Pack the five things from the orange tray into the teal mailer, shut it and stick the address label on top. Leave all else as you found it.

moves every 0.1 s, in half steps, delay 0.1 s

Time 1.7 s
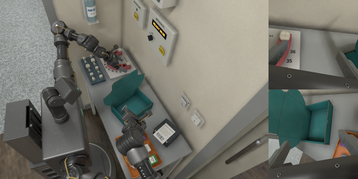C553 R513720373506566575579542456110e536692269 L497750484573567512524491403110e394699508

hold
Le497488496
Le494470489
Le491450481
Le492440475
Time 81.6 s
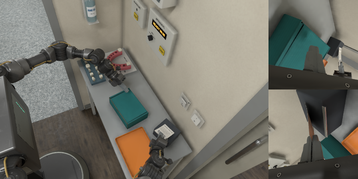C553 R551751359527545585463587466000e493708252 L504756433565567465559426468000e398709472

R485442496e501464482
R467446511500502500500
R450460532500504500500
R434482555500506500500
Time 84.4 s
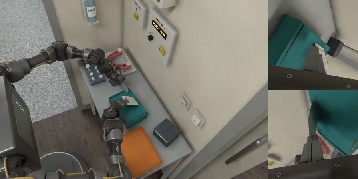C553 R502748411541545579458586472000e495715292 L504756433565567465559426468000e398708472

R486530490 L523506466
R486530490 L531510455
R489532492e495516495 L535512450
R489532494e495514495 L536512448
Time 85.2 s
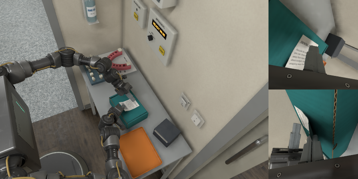C553 R498760408541545579458586472000e492722290 L515760418565567465559426468000e410711462

L502518498
hold
L500504502
L500504502500500500500
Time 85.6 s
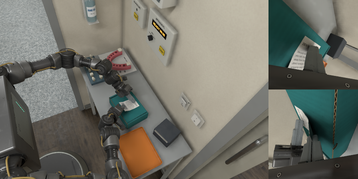C553 R498759408541545579458586472000e492722289 L515762417565567465559426468000e411713461

hold
hold
R500500500500500498512
hold
R498500500500500500500
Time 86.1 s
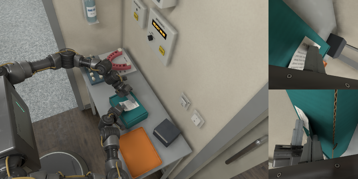C553 R498759408541545579458587472004e492722290 L515762417566567464559425468000e410713461

hold
hold
hold
R495496495
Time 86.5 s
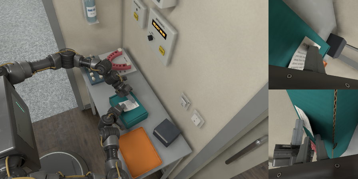C553 R498759408541545579458587472012e492723290 L515762417566567464559425468000e410713461

R482486489
R475476480500500500534 L500498500
R477472471 L498490500
R489468457 L482486491
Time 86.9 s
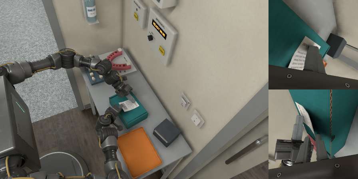C553 R495757406541545579458587472012e493722288 L515762417566567464559425468000e410713461

R505460441 L455490473
R517452426e517454430 L448502466
R520450422 L466514477
R519456428 L491516491
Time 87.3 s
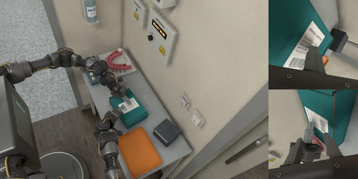C553 R495748393541545579459587473046e495717278 L507761413566567465559426468000e407714464

R518468445
R511480466 L500498500
R506490485 L498490498
L482486489
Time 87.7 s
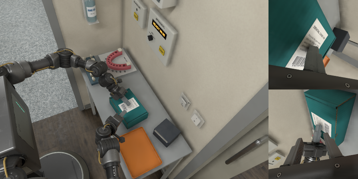C553 R498742383541545579458587472046e496710266 L507762412565567465559426468000e406715464

L457490470
L448504466e476508516
L466516479
L489518494
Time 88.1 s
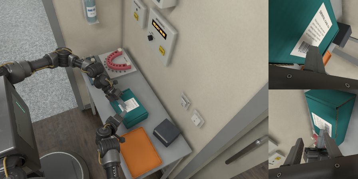C553 R498742383541545579458587472046e496709266 L500761408566567465559426468000e403716466

hold
hold
hold
L498484502
L493464507500500500540
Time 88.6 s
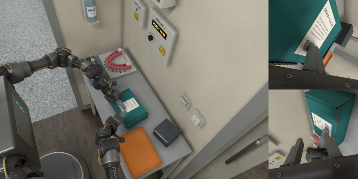C553 R498742383541545579458587472046e496709266 L499763407566567465559425468000e402717466

L479448524500500500540
L462448538500500500540
L448450553500500500540
L441452560500502500528
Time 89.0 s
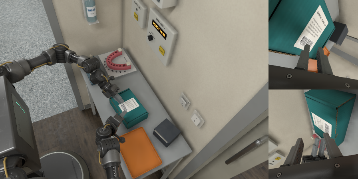C553 R498742383541545579458587472046e496709266 L494753412566567465559425468025e399712471

L443454560
L446458555
L456464543
L469474531
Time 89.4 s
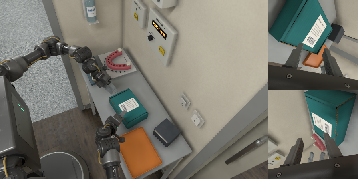C553 R498742383541545579458587472046e496709266 L482744424566567464558425468046e386706480

L484486515
L495494507
L500500500
hold
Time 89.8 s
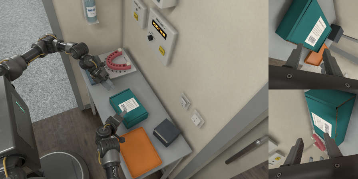C553 R498742383541545579458587472046e496709266 L479742427565567464558425468046e381704482

hold
hold
hold
hold
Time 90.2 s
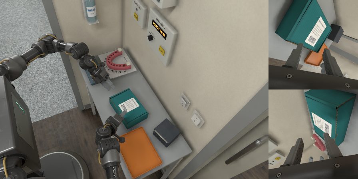C553 R498742383541545579458587472046e496709266 L479742427565567464558425468046e381704482

hold
hold
hold
hold
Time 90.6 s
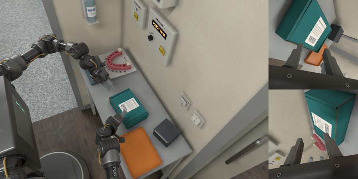C553 R498742383541545579458587472046e496709266 L479742427565567464558425468046e381704482

done
